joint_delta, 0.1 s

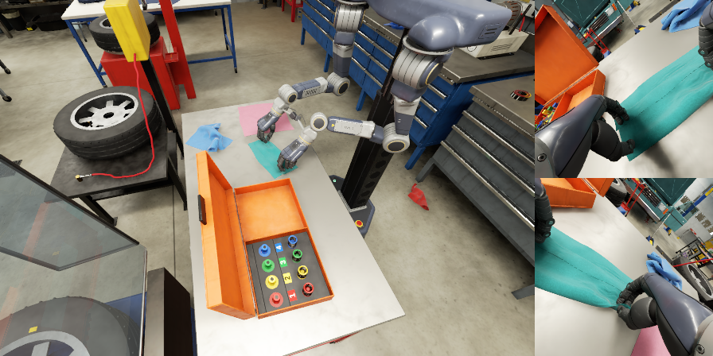R joints -58 -4 43 96 -1 -57 6, 447 -111 15, 0 0 -100, 98 19 0, 0, tips 16 44 122, 23 57 125, 6 56 124, -10 43 56, -22 41 51. L joints 21 -10 -48 100 -35 -64 46, 404 85 20, 3 1 -100, -97 -24 -3, 35, tips 14 -22 124, 24 -72 125, 6 -72 125, -10 -40 66, -22 -39 60. Torso joints 681. Base. Camera 670 765 817, -16 -62 -77, -97 26 -1

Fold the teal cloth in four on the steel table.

R500500500499500501500500t502520491i498488495m499490495r500500500l500500501 L500499502498500504500498t501497500i500500500m500502500r500500500l500500500 B500500500
